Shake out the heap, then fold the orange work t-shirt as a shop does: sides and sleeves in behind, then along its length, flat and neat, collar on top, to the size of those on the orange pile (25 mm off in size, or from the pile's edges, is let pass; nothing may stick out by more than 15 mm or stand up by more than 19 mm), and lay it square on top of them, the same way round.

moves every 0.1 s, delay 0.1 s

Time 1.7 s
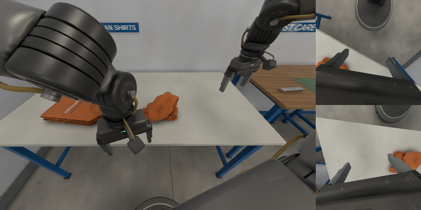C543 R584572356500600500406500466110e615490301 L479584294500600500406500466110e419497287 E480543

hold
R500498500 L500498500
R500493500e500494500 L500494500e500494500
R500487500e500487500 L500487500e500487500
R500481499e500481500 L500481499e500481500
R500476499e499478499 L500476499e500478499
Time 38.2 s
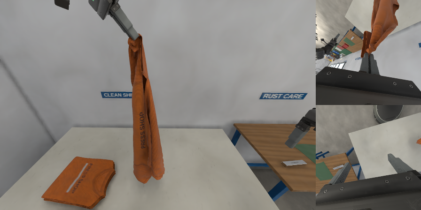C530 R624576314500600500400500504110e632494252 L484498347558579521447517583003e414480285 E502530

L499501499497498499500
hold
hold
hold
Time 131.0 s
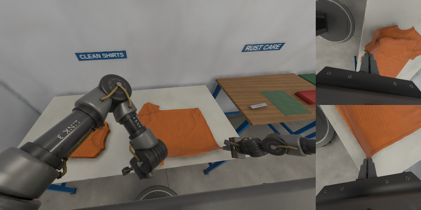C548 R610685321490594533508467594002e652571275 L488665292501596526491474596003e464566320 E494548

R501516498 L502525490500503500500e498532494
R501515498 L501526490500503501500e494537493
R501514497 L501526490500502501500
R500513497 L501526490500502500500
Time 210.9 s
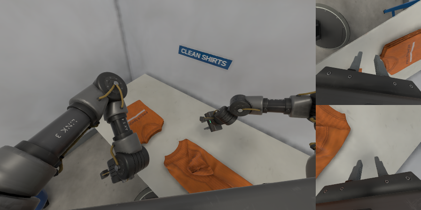C548 R578661351489594533479466591037e635564306 L466659293496595531485469594036e459561322 E494548

hold
hold
E496510
E487530
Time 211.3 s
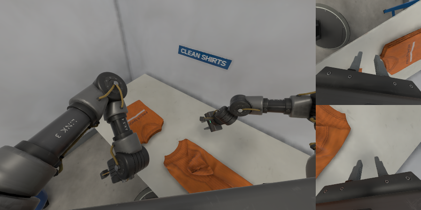C548 R578661351489594533479466591037e635564306 L466659293496595531484469594036e459561322 E494548

E477552
E475558
E481544
hold
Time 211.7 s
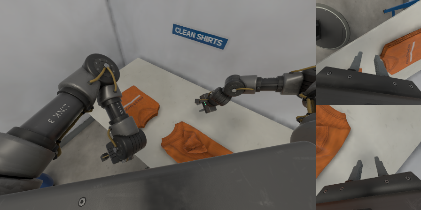C559 R568658359486594532471466589037e628561319 L461655292493595531477469592036e451558321 E489559

hold
hold
hold
hold
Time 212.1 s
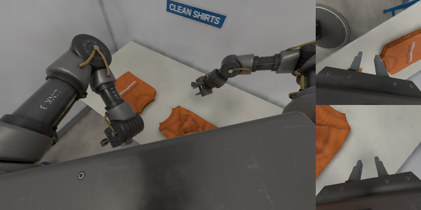C562 R565657362486594531469466589037e626560323 L460655292493595530475469592036e449557320 E488562

hold
R499500498500502500500 L501500500500502500500
R499501496499505501497 L502500501500505501500
R499502494499509501500 L503501502499508502500
R498502492499512501500 L504501502499510502500
R497503489498514502500 L505501502499512503500
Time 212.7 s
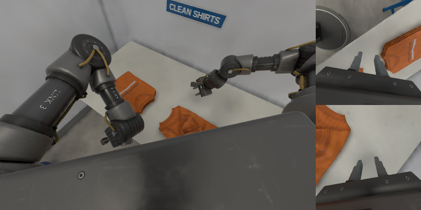C562 R564658360487594531478466592034e625561324 L461655293493595530483469594036e448558321 E488562

R496503488498516502497 L506501503499514503503
R497504488498517502500 L506501503499515503500
R497503488498517502500 L506501503499516503500
R497504488498517502500 L506501503499516503500
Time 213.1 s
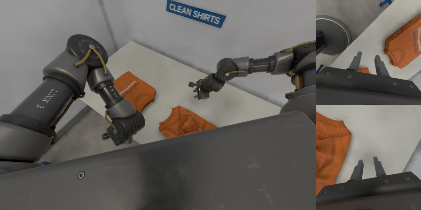C562 R563659355492595531500469595031e623563326 L463655294495595530503470595039e445558321 E488562

R497504487498517502496 L506501503500515503500
R497504487498517503500 L506501503500515503500
R497503487498517503500 L507501503499515504500
R497504487498517502500 L506501503499515504500
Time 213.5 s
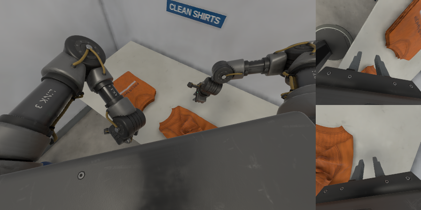C562 R562661350495595530524472593027e620565328 L466656295497595530526471592039e444559321 E488562

R496504487497517502497e487502509 L506501503499515503503
R496504487497517502500e487501509 L505501503499515503500
R497503488498517502500 L505501503499515503500
R497504487498517502500 L506501503499515503500
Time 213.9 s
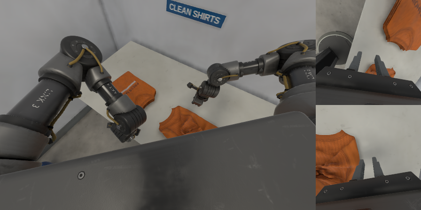C562 R561662345499596527547476585024e615566331 L468656297499596529546475585042e441559321 E488562

R497504486498517502496 L507501503499515503500
R497503487498517502500 L507500503499515503500
R497503487498517502500 L506500503499515503500
R496504487497518502500 L505501503499515504500
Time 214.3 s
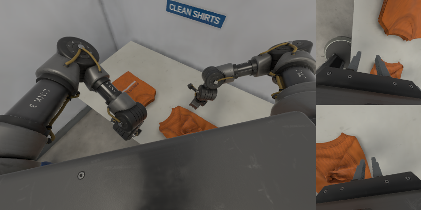C562 R559664339503597525567480572020e611568333 L471657298501596528565478573042e439559321 E488562

R496504486497518502497 L505502502499515504500
R497504487498517502500 L506501502499515503500e499498500
R497504487498517503500 L507501503499515503503
R497504487498517502500 L506500504499515503500
